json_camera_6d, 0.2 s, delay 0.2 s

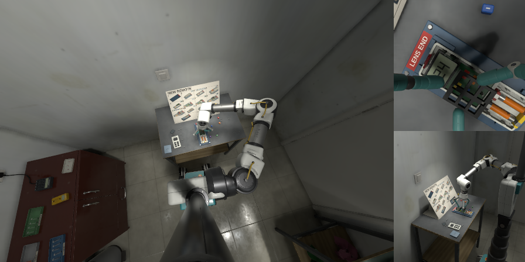R 35 -6 1125, -3 26 96, 26 93 -25, 46, tips 0 -27 167, 27 15 169, -27 14 168. Base. Camera 1073, 0 -36 -93
{"arm": {"position": [0.035, -0.006, 1.125], "rotation": [0.964, -0.247, 0.097, 0.264, 0.932, -0.247], "gripper": 0.046, "thumb": [0.000, -0.027, 0.167], "index": [0.027, 0.015, 0.169], "middle": [-0.027, 0.014, 0.168]}, "base": [0.000, 0.000, 0.000]}

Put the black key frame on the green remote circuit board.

{"arm": {"position": [0.039, -0.004, 1.132], "rotation": [0.969, -0.234, 0.083, 0.248, 0.936, -0.250], "gripper": 0.031, "thumb": [0.000, -0.027, 0.167], "index": [0.007, 0.011, 0.161], "middle": [-0.009, 0.011, 0.162]}, "base": [0.000, 0.000, 0.000]}
